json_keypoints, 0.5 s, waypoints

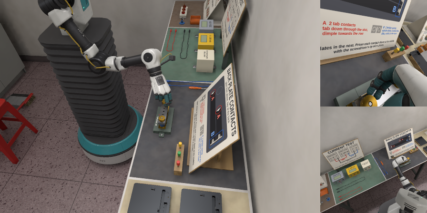R 534 -363 91, -1 0 -100, 55 -83 0, 30, tips 14 24 124, 24 68 125, 6 69 125, -10 42 56, -22 42 51. Base. Camera 676 -1169 877, -14 69 -71, 99 15 -5
{"arm": {"points": [534.7, -363.3, 210.6, 520.2, -342.8, 90.7, 547.5, -384.1, 90.6], "thumb": [13.7, 24.1, 124.3], "index": [23.7, 68.1, 124.6], "middle": [6.4, 69.0, 124.9], "ring": [-10.4, 42.5, 56.0], "little": [-22.0, 41.8, 50.7]}, "base": [0.0, 0.0, 0.000]}

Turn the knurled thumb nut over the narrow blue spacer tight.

{"arm": {"points": [534.0, -363.5, 210.0, 508.1, -366.7, 90.0, 559.4, -360.2, 89.9], "thumb": [14.7, 23.1, 124.3], "index": [23.7, 70.0, 125.6], "middle": [6.4, 70.0, 124.9], "ring": [-10.3, 40.5, 63.9], "little": [-21.2, 39.7, 57.1]}, "base": [0.0, 0.1, 0.000]}
